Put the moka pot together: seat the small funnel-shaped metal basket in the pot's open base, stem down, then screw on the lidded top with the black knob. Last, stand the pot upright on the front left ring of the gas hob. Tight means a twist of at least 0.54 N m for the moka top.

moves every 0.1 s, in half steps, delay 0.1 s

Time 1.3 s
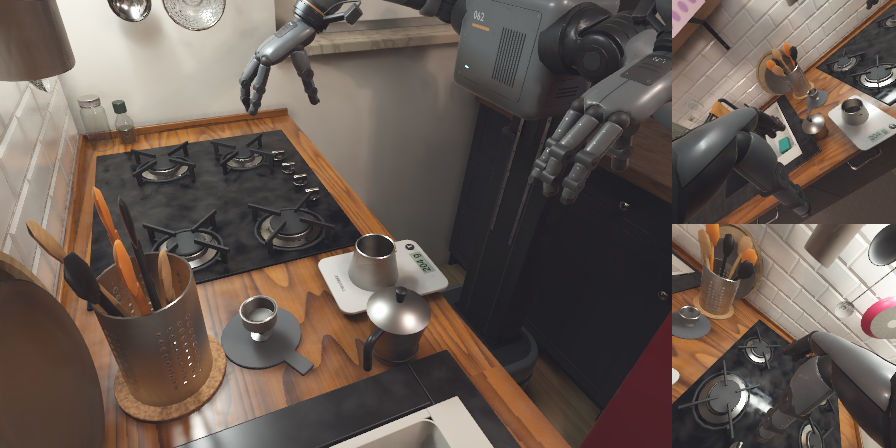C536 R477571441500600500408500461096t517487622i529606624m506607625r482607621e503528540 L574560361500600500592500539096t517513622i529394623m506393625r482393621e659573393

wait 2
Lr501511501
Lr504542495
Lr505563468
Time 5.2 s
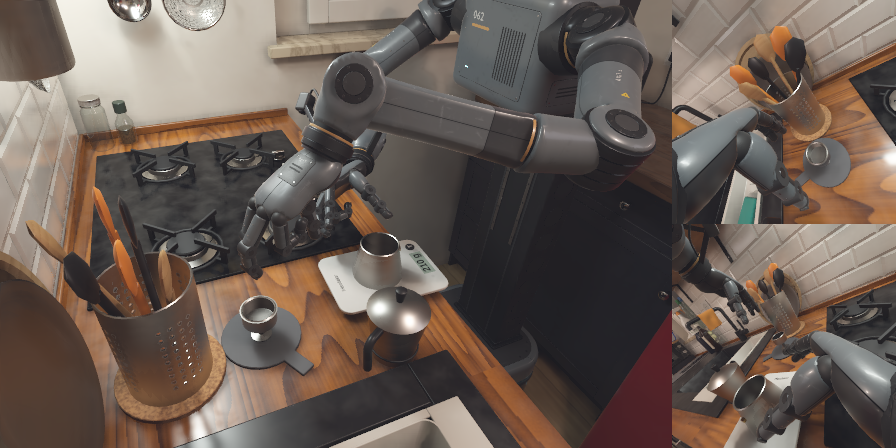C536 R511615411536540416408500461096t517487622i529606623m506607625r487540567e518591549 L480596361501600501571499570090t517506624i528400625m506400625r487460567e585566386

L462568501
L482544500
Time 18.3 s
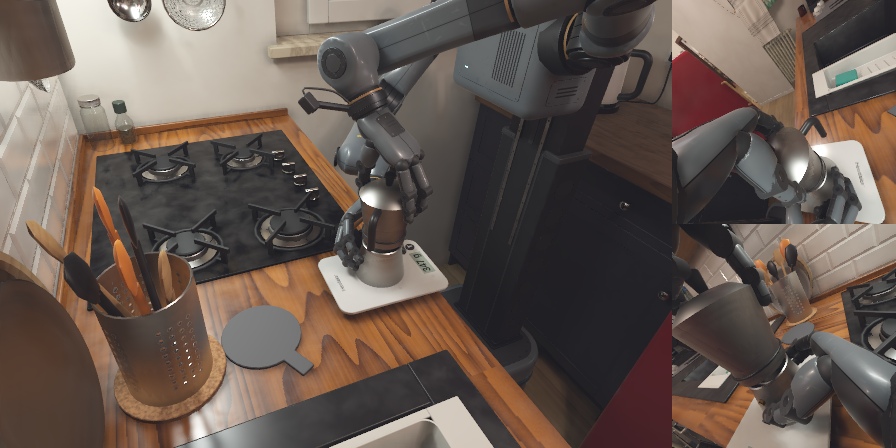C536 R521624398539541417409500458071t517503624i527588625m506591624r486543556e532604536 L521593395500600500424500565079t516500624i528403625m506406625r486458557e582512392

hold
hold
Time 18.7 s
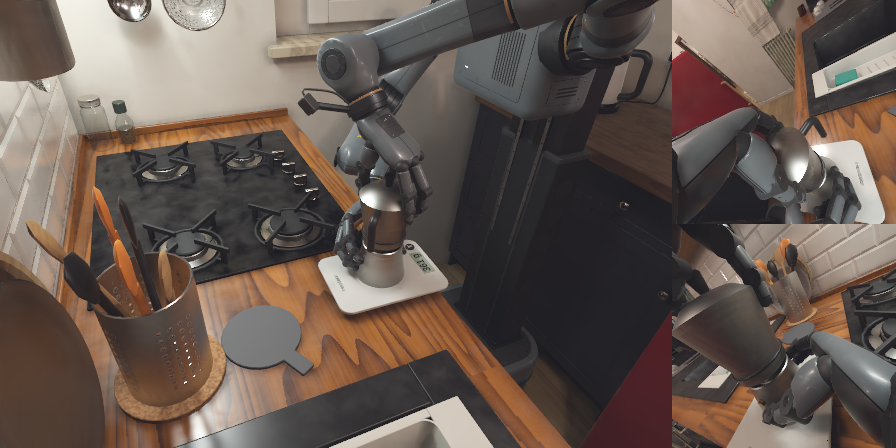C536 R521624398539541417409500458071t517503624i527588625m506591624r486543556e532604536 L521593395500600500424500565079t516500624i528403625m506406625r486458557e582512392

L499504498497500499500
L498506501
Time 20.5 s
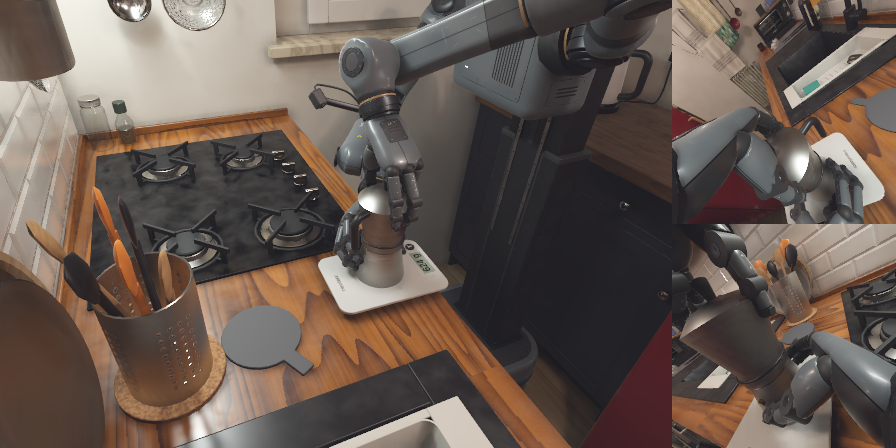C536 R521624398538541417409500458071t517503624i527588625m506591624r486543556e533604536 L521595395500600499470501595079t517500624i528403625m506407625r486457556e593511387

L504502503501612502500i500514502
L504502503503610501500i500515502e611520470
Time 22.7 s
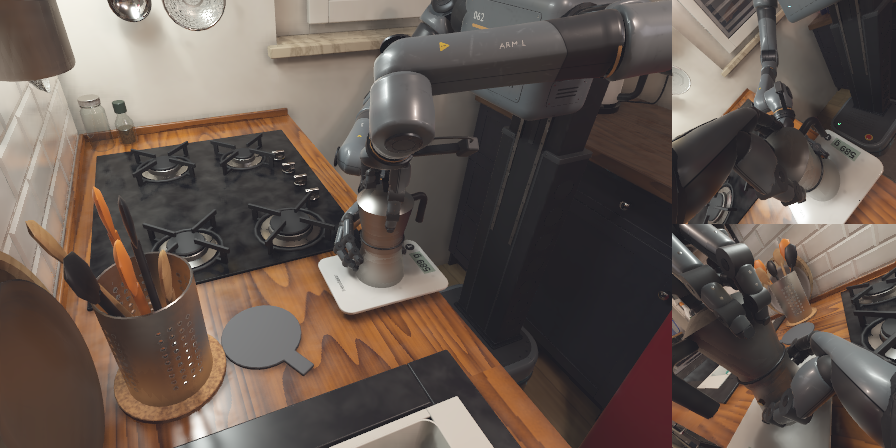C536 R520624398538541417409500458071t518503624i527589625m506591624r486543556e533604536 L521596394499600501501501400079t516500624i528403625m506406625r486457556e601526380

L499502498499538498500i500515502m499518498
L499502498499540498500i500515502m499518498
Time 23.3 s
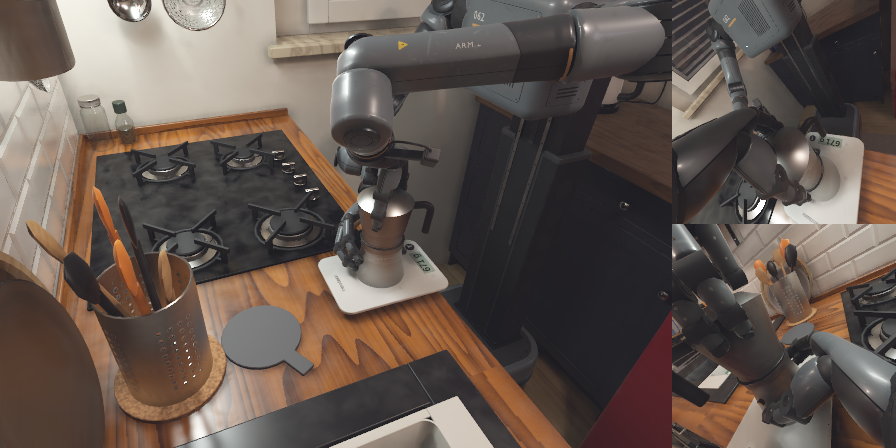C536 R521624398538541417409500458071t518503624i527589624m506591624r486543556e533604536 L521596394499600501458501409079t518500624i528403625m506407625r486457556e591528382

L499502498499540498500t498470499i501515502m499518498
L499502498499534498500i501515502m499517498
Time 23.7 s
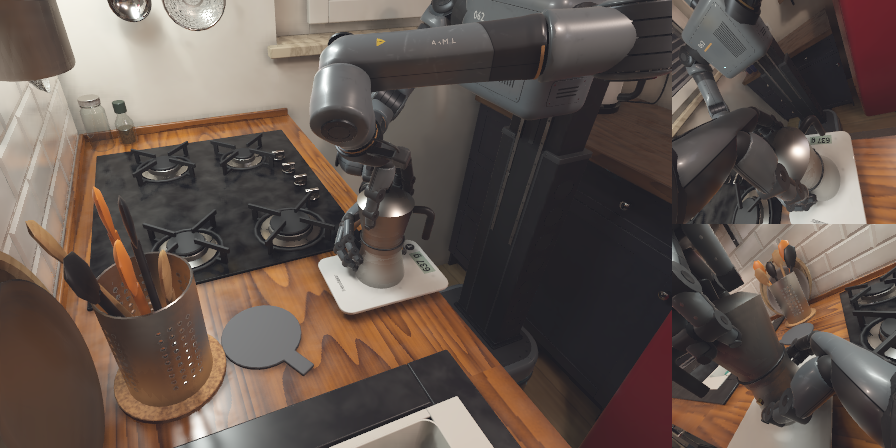C536 R520624398537541416409500459071t519503624i527589624m506591624r486543556e534605536 L521596394500600501438501422079t520500624i528403625m506407625r486457556e586528384

Li501515502m499517499
Li501514502m499518498
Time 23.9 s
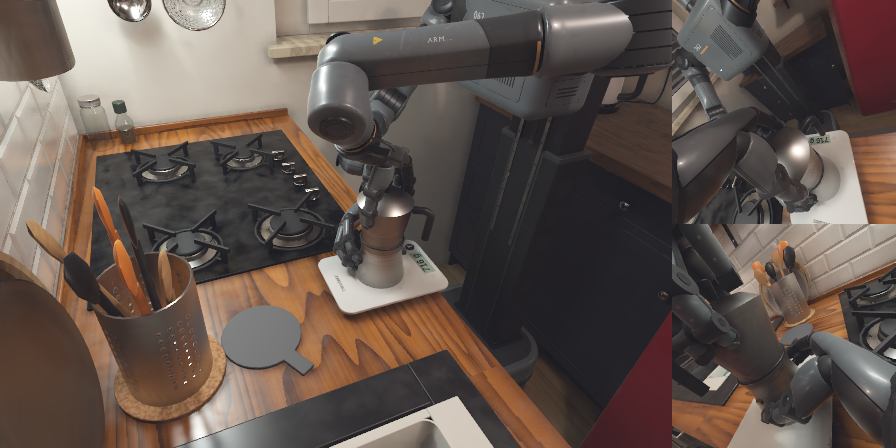C536 R520624398536540416408500461071t518503624i527589624m506591624r486543556e536606536 L521596394500600501443501418079t516499624i528403625m506406625r486457556e588528383

Li501514502m499519498
Rt499534496i499483499 Lt500470499i501514502m499519498
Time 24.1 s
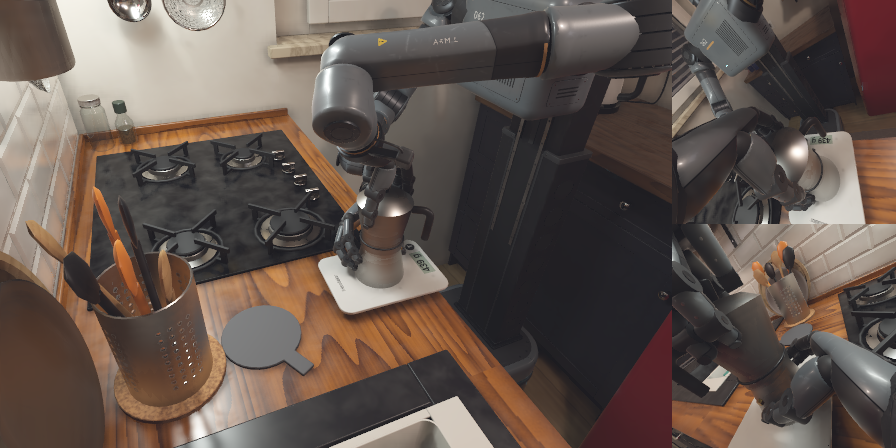C536 R520624398536541416408500460071t518503624i527589624m506591624r486543556e535606536 L521596394500600501442501418079t515499624i528403625m506406625r486457556e588528383

Rt499519499i500491500m500490499 Li501514502m499519498
Rt500502500i500499500m500499500 L500500500i501514502m499519498
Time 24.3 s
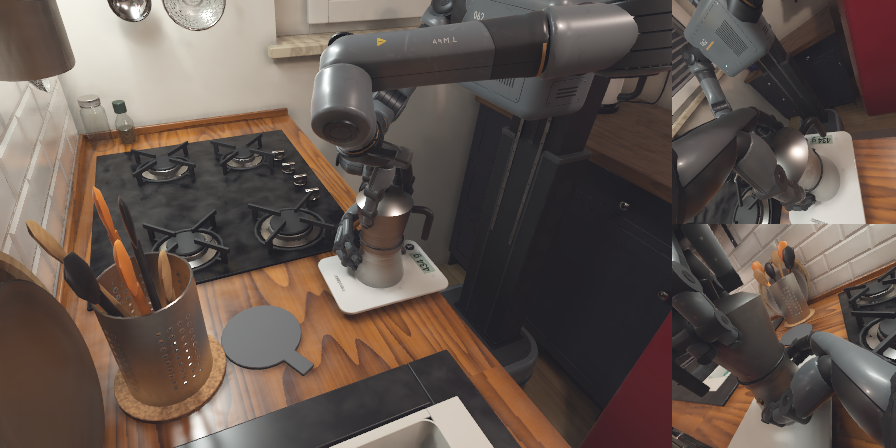C536 R520624398536541416408500460071t518503624i527589624m506591624r486543556e535606536 L521595394500600501442501418079t515499624i528403625m506406625r486457556e588528383

Rt500499500i500501500m500501500 Li501514502m499519498
Rt500499500i500501500m500501500 Lt501470499i501514502m499519498
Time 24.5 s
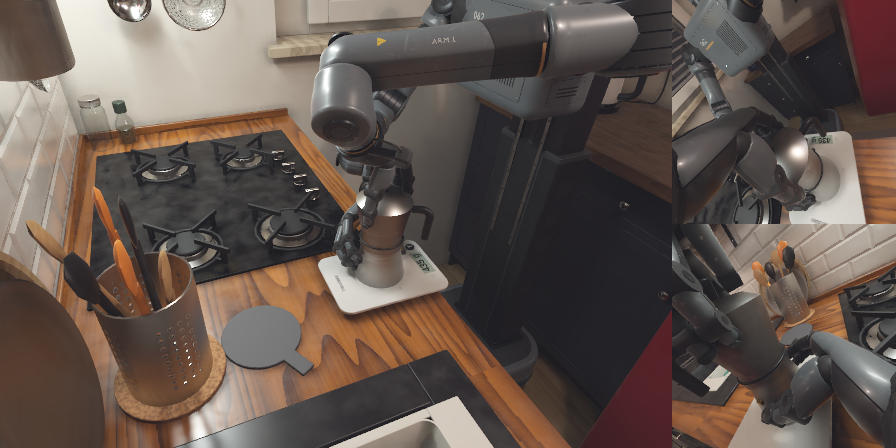C536 R520624398536541416408500460073t519502624i528590624m506592624r486543556e535605536 L521596394500600501442501418079t515499624i528403625m506406625r486457556e588528383

Rt500498500i500501500m500501500 Li501514502m499519498
Rt500498500i500502500m500502500 Li501514502m499519498
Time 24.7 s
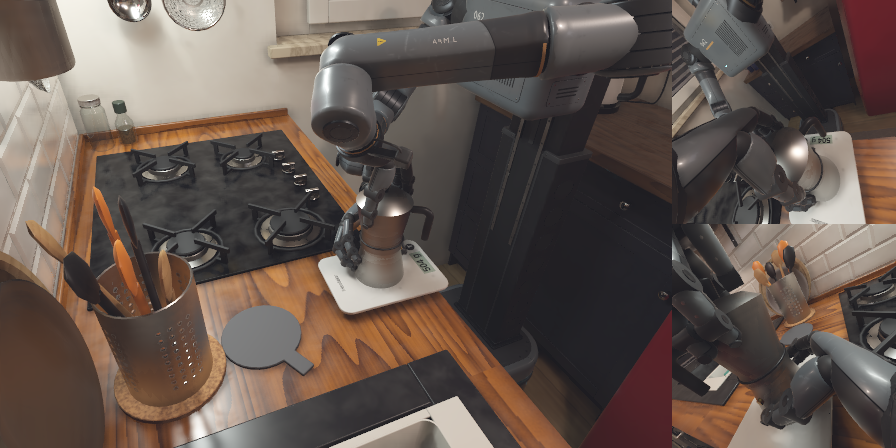C536 R520624398537541416408500460076t519501624i528591624m506594624r486543556e535605536 L521596394500600501442501418079t515499624i528403625m506406625r486457556e587528383

Rt499493500i501509500m500507500r500499503 Li501514502m499519498
Rt499495500i501509500m500508500r500498506 Li501514502m499519498
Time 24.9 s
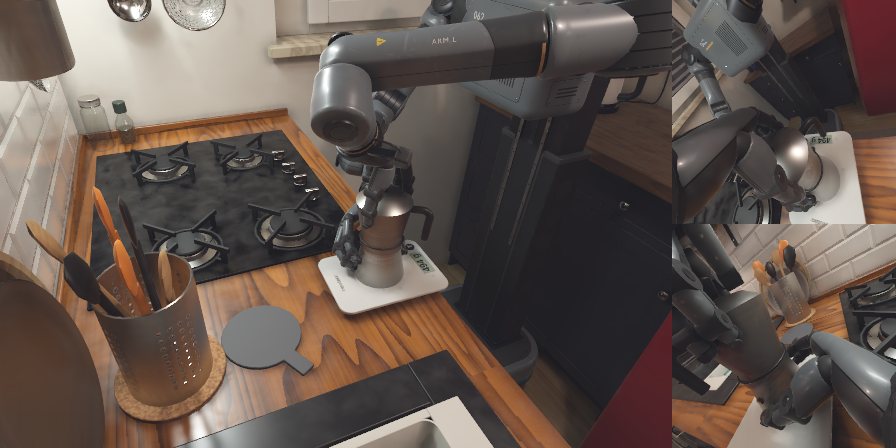C536 R520625398537541417409500459079t518499624i528593624m506595624r486543556e534605536 L521596394500600501442501419079t515499624i528403625m506406625r486457556e587528383

Ri500505500m500504500r500497507 Li501514502m499519498
Rt499500500m500499500r500499506 Li501514502m499519498
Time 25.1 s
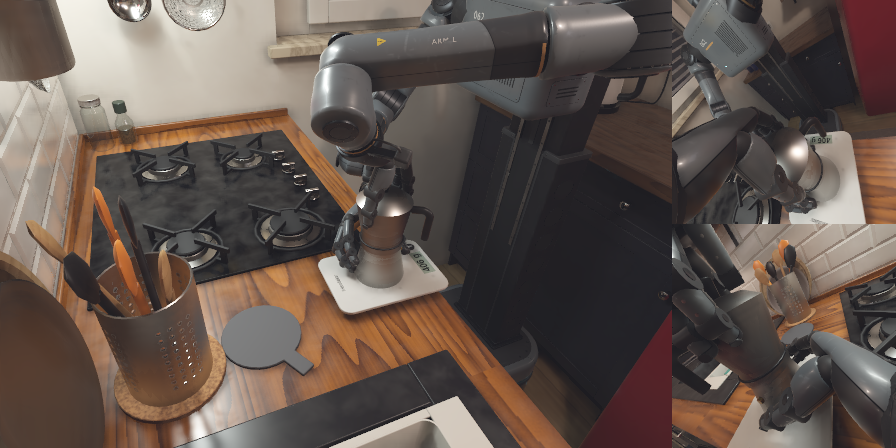C536 R521625398537541417409500459090t518494624i528600624m506601624r487541560e534605536 L521596394500600501442501419079t515499624i528403625m506406625r486457556e587528383

R494492514m500498500r500500505 Li501514502m499519498
R482476539i500499500 Li501514502m499519498
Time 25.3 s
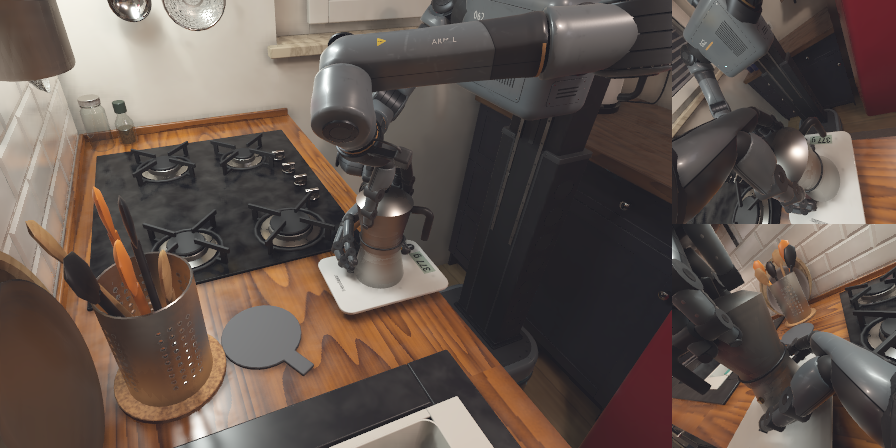C536 R520624398537541417409500459089t517495624i528600624m506600624r487540564e534605537 L521596394500600501442501419079t515499624i528403625m506406625r486457556e587528383

R473462566 L501488502500498500500t502470500i501514502m499519498
R467450589 L499462503500494500500i501514502m499519498
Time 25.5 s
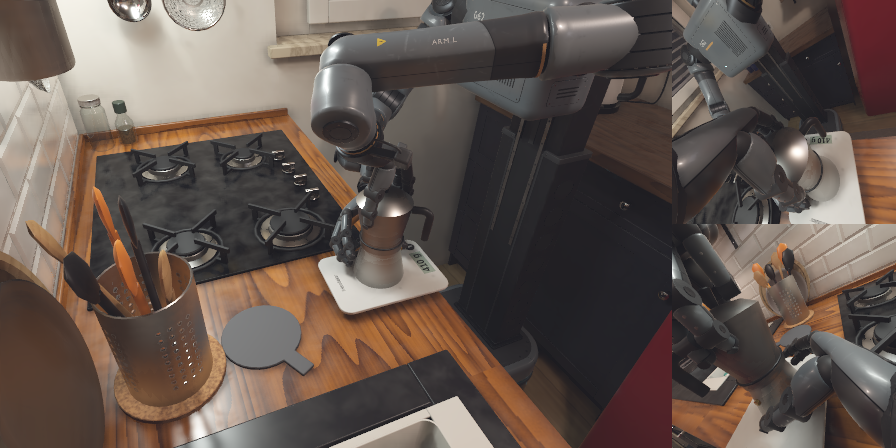C536 R518621404537541416409500460088t517495624i528599624m506599624r487540566e531604544 L521595394500600502442501419079t515499624i528403625m506406625r486457556e588528383

R470444603 L491440509500480500500i501514502m499519498
R480442611504498503500 L476432523498456501500i501514502m499519498
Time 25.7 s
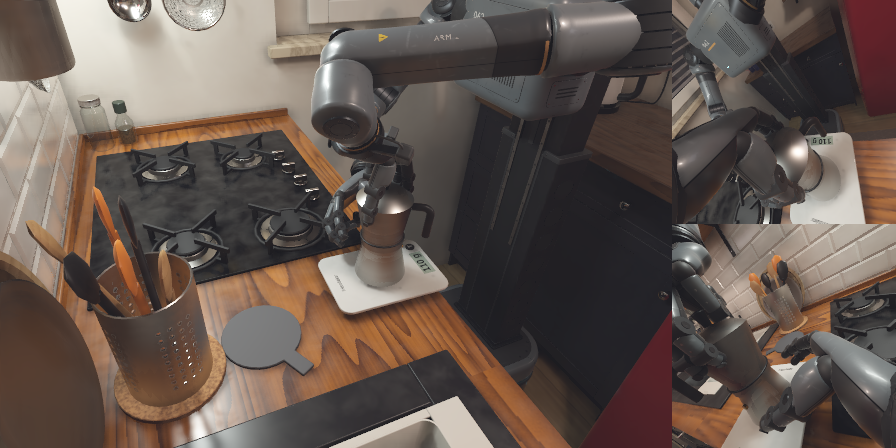C536 R514615414537541416408500460088t517495624i528599624m506599624r487541566e528602555 L520591394500600502445501416079t515500624i528403625m506406625r486457556e589526383

R493444614509498504500 L456444541497440499500i501514502m499518498
R502446614511498503500 L433468557499434498500i501514502m499518498
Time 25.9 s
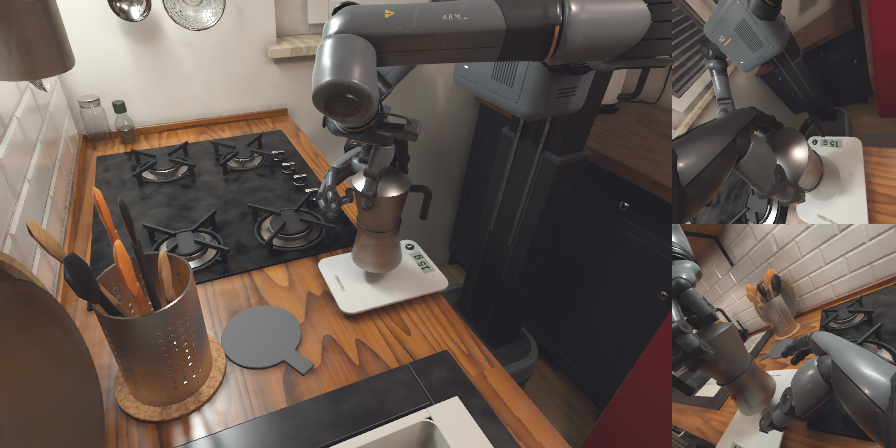C536 R512609426536543417409499460088t517495624i528599624m506599624r487541566e526598566 L517584397499600501463500407079t515500624i528403625m506406625r486457556e590524384

R505448612511498503500 L418492569500436500500i501514502m499519498
R505448614511500503500 L411500572500436500500i501514502m499519498e472490516
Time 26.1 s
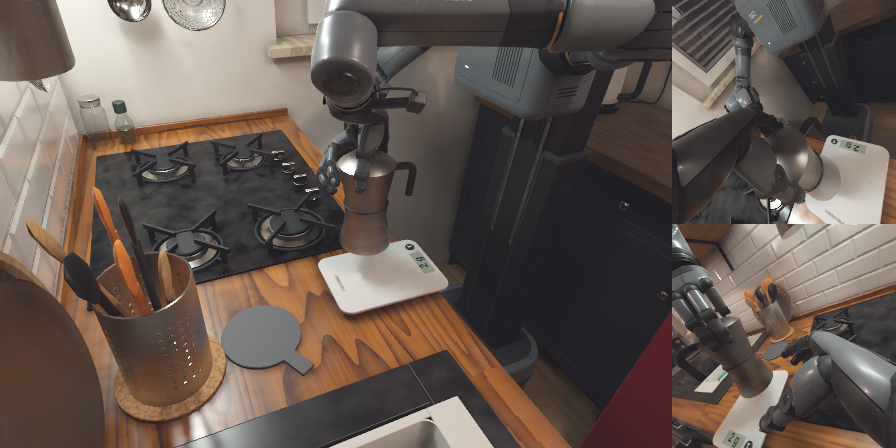C536 R513604439536547419409500460088t517495624i528599624m506599624r487541566e526593578 L509582404500600500487500401079t515500624i528403625m506406625r486457556e587523385

R506448616509500504500 L413500571500436500500t503470499i501514502m499519498e472484519
R508448617509498504500 L414496573499436503500i501514502m499519498e472482521
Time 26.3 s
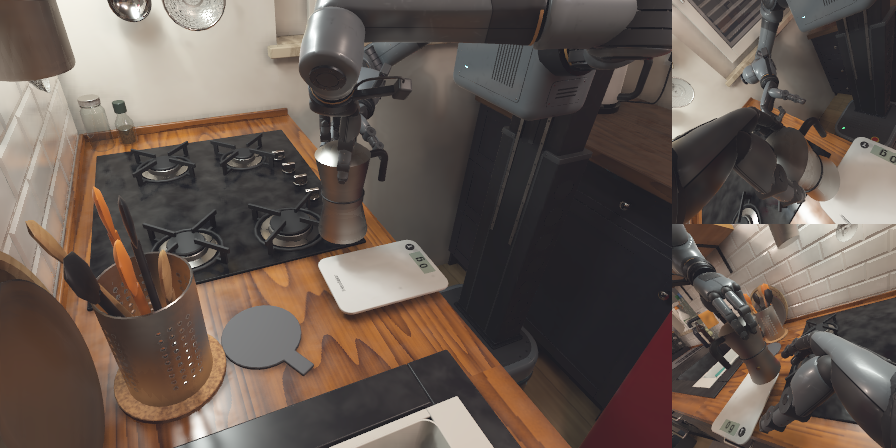C536 R513598451534551421408500460088t517495624i528599624m506599624r487541566e527585590 L499582411501600500511500401079t515500624i528403625m506406625r486457556e584522387

R510452607509498504500 L417498571499438503500i501514502m499519498e472480524
R509460588508498503500e532400580 L425500565501440502500i501514502m499519498e471480526
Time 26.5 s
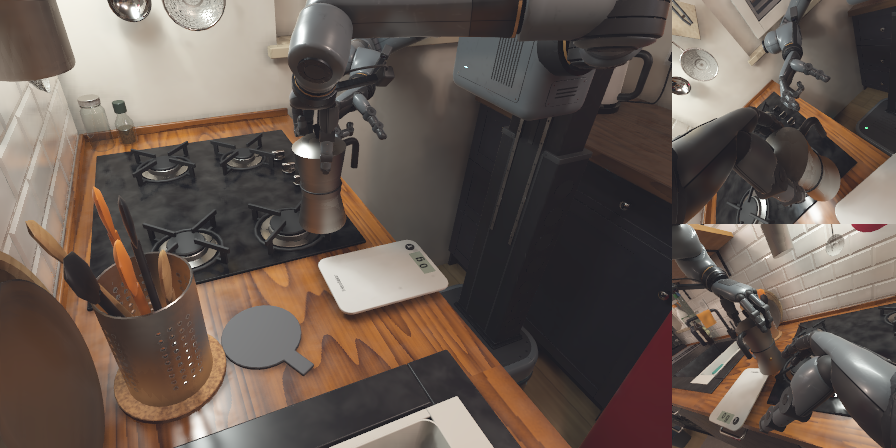C536 R513593464533554423408499460088t517495624i528599624m506599624r487541566e529574600 L490582419501600500534500406079t516499624i528403625m506406625r486457556e580520390

R501500502500500500500 L503496501500502500500i501514502m499519498e502500499
Li501514502m499518499
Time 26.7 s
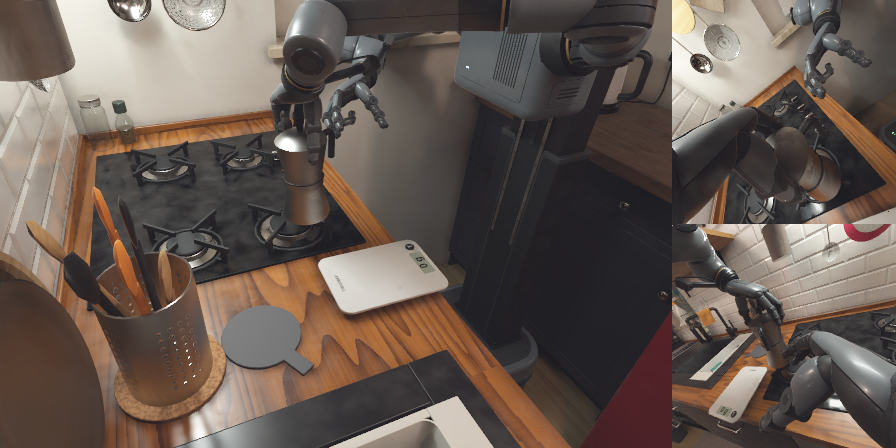C536 R514592464534555423409499460088t517495624i528599624m506599624r487541566e529575600 L484582424501600501549500413079t516499624i528403625m506406625r486457556e579519391

L518498486i501514502m499519498
R500498504 Li501514502m498518498
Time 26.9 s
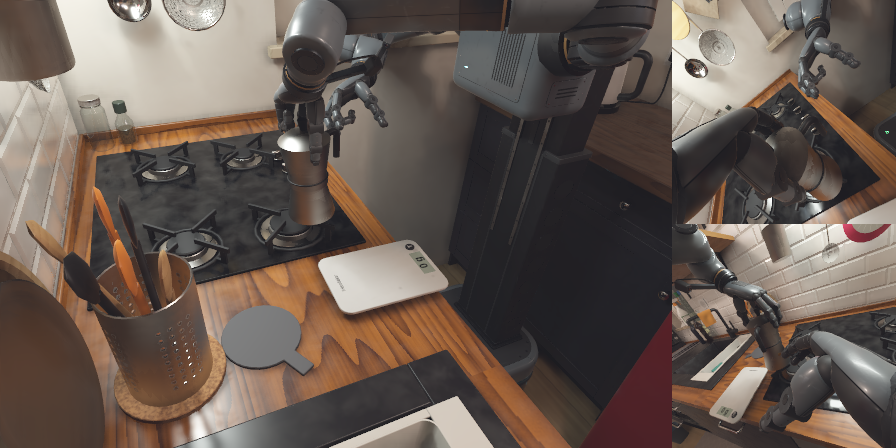C536 R514592464533555423408499460088t517495624i528599624m506599624r487541566e529575600 L488582420501600501539500408079t517500624i528403625m506406626r486457556e580520390

Li501514502m498518498
Li501514502m498518498
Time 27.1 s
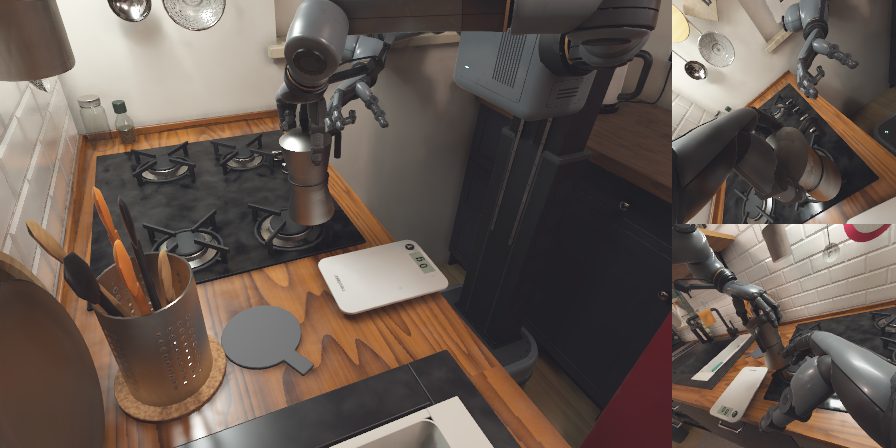C536 R514591465533555423408499460088t517495624i528599624m506599624r487541566e529575600 L488582421501600501539500408079t517500624i528403625m506406625r486457556e580520390

L501496502i501514502m498518498
Li501514502m498518498
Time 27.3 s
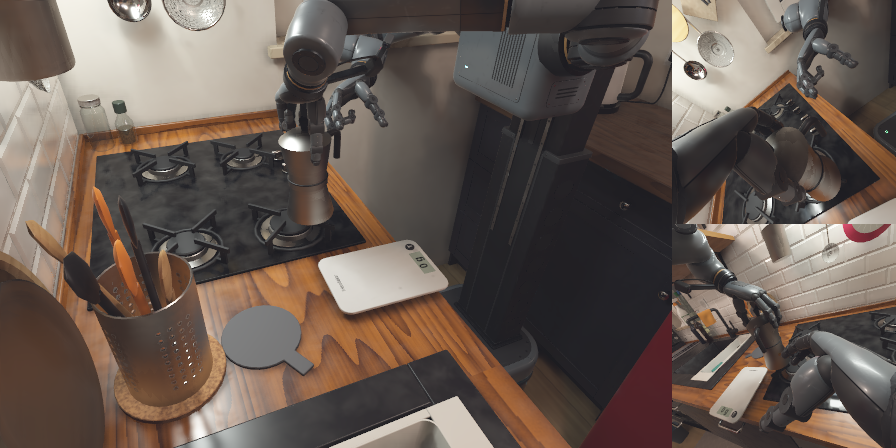C536 R514592465533555423408499460088t517495624i528599624m506599624r487541566e529575600 L488582421501600500539500408079t517500624i528403625m506406625r486457556e580520390

Li501514502m498518498
Li501514502m498518498
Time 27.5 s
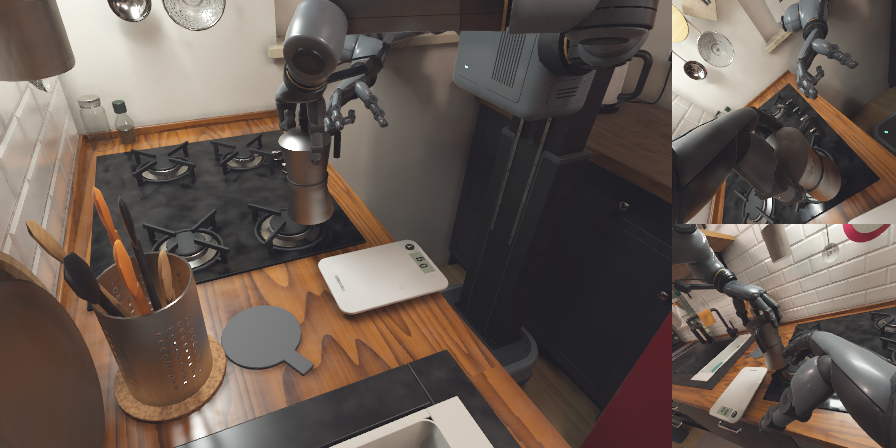C536 R514592465533555423408499460088t517495624i528599624m506599624r487541566e529575600 L488582421501600500539500408079t517500624i528403625m506406625r486457556e580520390

Li501514502m498518498
Li501514502m498518498
Li501514502m498518498
Li501514502m498518498
Lt501470499i501514502m498518498
Li502514502m498518498
Li502514502m498518498
R499500503e556602478 Li502514502m498518498
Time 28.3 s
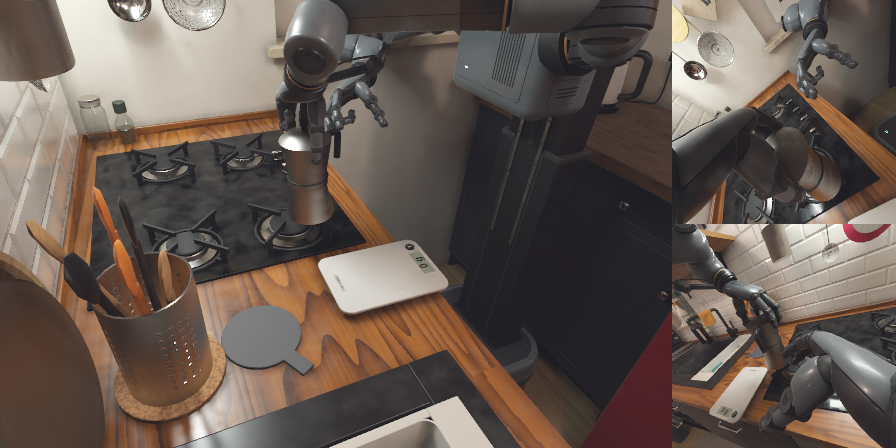C536 R514592465533555423409499460088t517495624i528599624m506599624r487541566e529575600 L488582421501600500539500408079t516500624i528403625m506406625r486457556e580520390

Re575632466 Li502514502m498519498
R499502507499502498500 Li502514502m498519498
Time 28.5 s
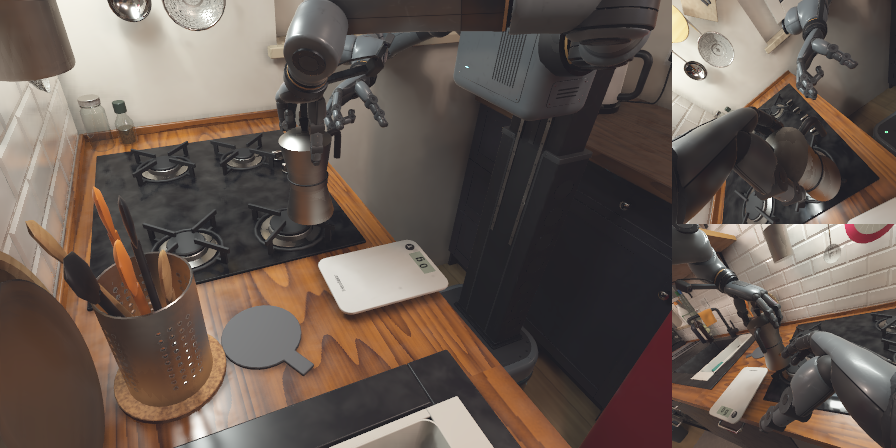C536 R515592463534555424409499459088t517495624i528599624m506599624r487541566e538590596 L489582419501600501539501408079t516500624i528403625m506406625r486457556e580520390

R496498513 Li502514502m498518498
Li502514502m498518498
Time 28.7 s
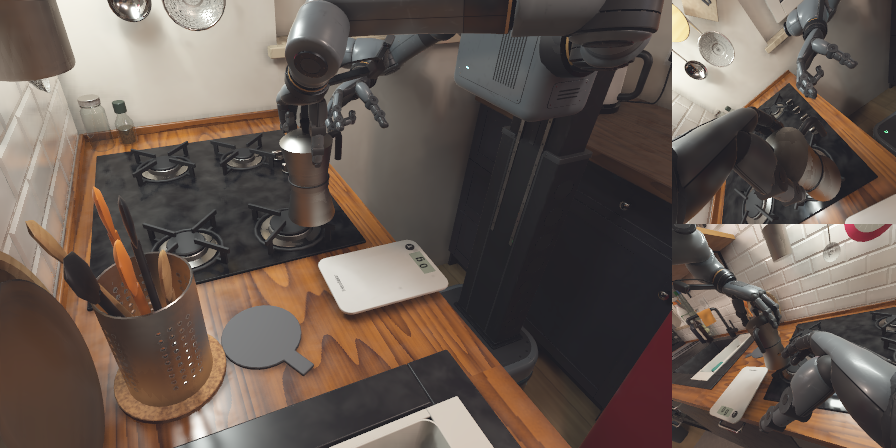C536 R514592465533555423408499460088t517495624i528599624m506599624r487541566e539591596 L488582422501600500539500408079t516500624i528403625m506406625r486457556e580520390

Li502514502m498518498
L505500488i502514502m498519498
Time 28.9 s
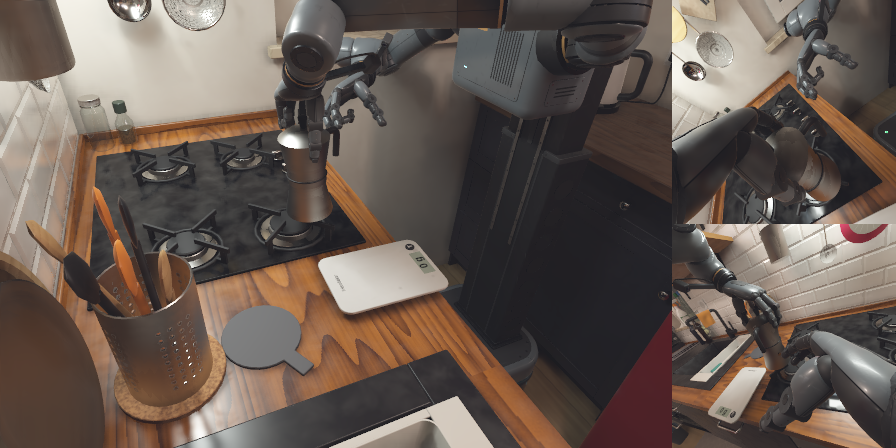C536 R514592466533554423408499460088t517495624i528599624m506599624r487541566e539591596 L487582422501600500538500408079t516500624i528403625m506406625r486457556e580520390

R503498496 L496498497500496500500i502514502m498519498
L480496514500492500500i502514502m498518498
